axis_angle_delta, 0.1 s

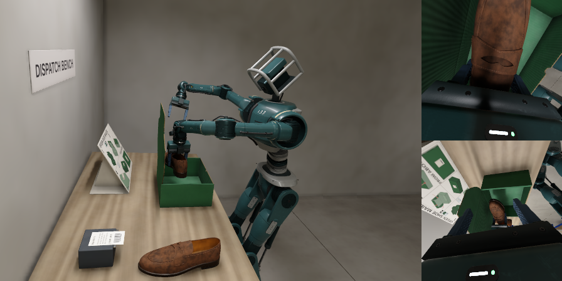R 489 -382 342, 18 47 -87, -98 -1 -21, 90. L 514 -22 179, 2 -16 -99, -99 -16 1, 73. Base. Camera 687 1341 733, -23 -93 -29, -97 21 10

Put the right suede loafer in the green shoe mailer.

right position: 0.0 0.0 0.0; rotation: 0.83 -0.48 0.29 0.1
left position: 1.2 -1.5 0.1; rotation: -0.15 -0.08 -0.98 3.3; gripper: 6.4
base: 0.0 0.0 0.0
